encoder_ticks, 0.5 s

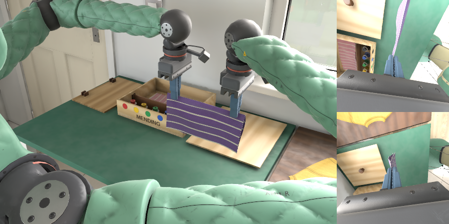R joints 112 66 -93 124 -75 98 -31, 604 -330 233, 4 0 -100, -100 0 -4, 2. L joints 107 18 -87 109 106 -92 2, 606 -138 233, 3 0 -100, -100 0 -3, 2. Torso joints 490. Base. Camera -141 -595 671, 73 47 -50, 54 -84 0
3326,2799,992,3457,1196,3168,1694,2,3265,2251,1056,3290,3249,1003,2068,2,490,0,0,2048

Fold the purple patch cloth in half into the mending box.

3324,2713,983,3391,1177,3140,1708,2,3264,2300,1050,3260,3222,989,1989,2,490,0,0,2048
